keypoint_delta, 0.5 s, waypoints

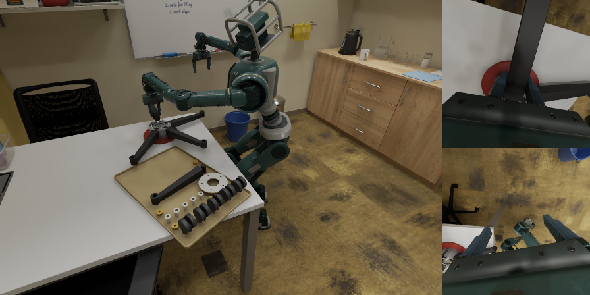R -138 501 1717, -1 100 0, 76 1 66, 110. L -391 636 1302, 0 100 0, 92 0 40, 36. Base. Camera 733, 0 56 83, 100 1 0

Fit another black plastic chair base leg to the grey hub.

R500500500 L501517500478499493518499512 B500500500
